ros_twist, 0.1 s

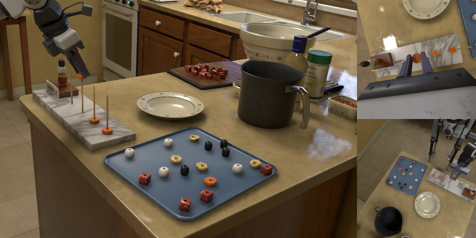R 672 146 138, 46 -6 -88, -13 -99 0, 23. Camera 142 -720 466, 66 63 -41, 71 -70 7

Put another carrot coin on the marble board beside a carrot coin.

twist: {linear: {x: 0.006, y: 0.002, z: -0.113}, angular: {x: 0.00, y: 0.00, z: 0.00}}
gripper: {position: 0.000}
